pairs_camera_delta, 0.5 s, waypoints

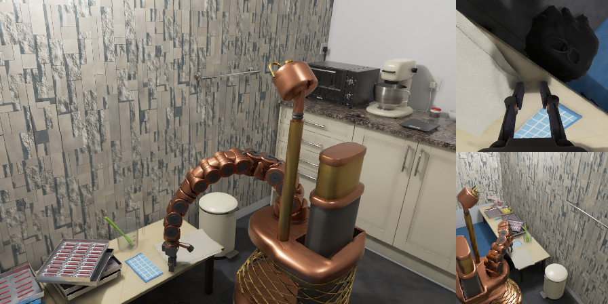R -270 556 1769, -4 93 37, -15 36 -92, 30. Camera 1196, 5 -93 -37

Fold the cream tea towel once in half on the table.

position x=+8 y=-55 z=+22 rotation rx=-0.1 ry=+0.5 rz=+0.2
